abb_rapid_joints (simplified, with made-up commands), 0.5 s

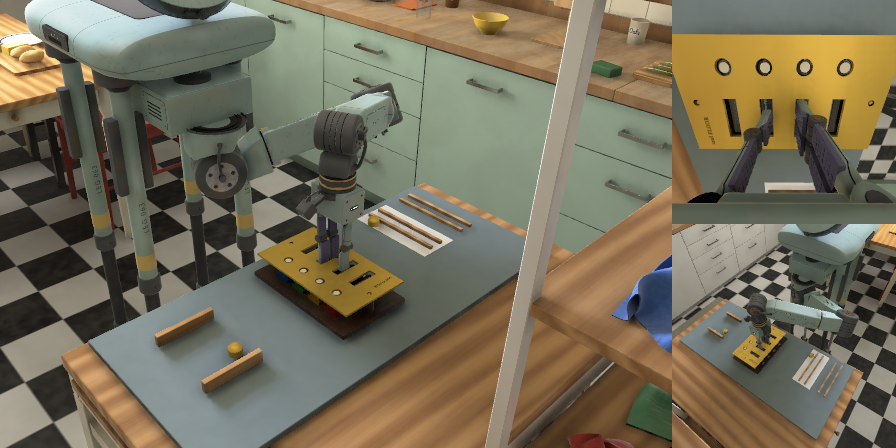R joints -65 105 65 120 64 102 28, 596 5 81, 0 -1 -100, -100 0 0, 28. Torso joints 568. Base. Camera 1330 -679 770, -62 58 -53, 67 74 1
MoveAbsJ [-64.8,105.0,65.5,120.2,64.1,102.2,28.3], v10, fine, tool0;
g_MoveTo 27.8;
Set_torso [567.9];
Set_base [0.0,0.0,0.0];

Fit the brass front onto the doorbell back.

MoveAbsJ [-65.2,103.9,66.3,121.2,65.0,101.4,28.4], v30, fine, tool0;
g_MoveTo 0.3;
Set_base [-0.1,0.2,0.0];
